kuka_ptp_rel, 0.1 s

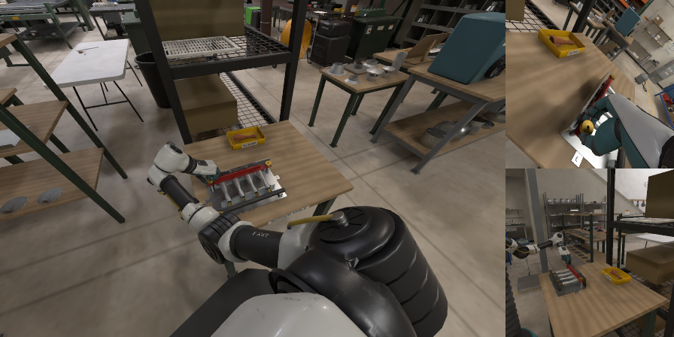R joints 38 -10 59 -45 -104 97, 539 -251 83, 0 0 -100, -16 -99 0, 18, tips 16 30 124, 24 63 125, 6 63 125, -10 42 56, -22 42 51. Torso joints 440. Base. Head -42 47. Camera 52 -56 682, 50 -46 -73, -67 -74 0

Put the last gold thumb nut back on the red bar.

PTP_REL {A1 0.38, A2 0.02, A3 -0.69, A4 0.12, A5 0.20, A6 0.26}
GRIP(3.3)
